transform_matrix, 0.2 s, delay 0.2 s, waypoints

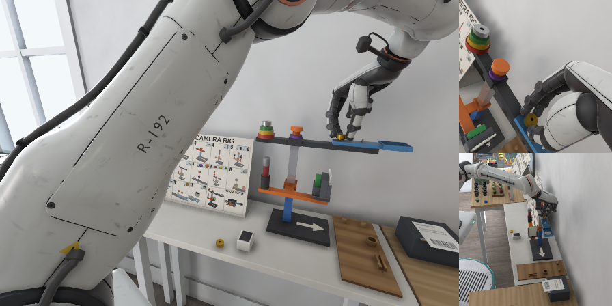R 727 -84 356, -2 3 -100, 66 75 1, 13, tips 12 49 176, 41 78 177, 15 89 177, -14 59 88, -31 57 79. Camera 74 -211 481, 72 62 -31, 65 -76 1
matrix: -0.753 0.658 -0.019 0.727 0.658 0.753 0.030 -0.084 0.034 0.010 -0.999 0.356; gripper: 0.013; thumb: 0.012 0.049 0.176; index: 0.041 0.078 0.177; middle: 0.015 0.089 0.177; ring: -0.014 0.059 0.088; little: -0.031 0.057 0.079

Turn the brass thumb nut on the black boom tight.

matrix: -0.752 0.659 -0.019 0.726 0.658 0.752 0.030 -0.084 0.034 0.010 -0.999 0.357; gripper: 0.000; thumb: 0.023 0.064 0.173; index: 0.034 0.075 0.176; middle: 0.012 0.077 0.175; little: -0.030 0.057 0.079
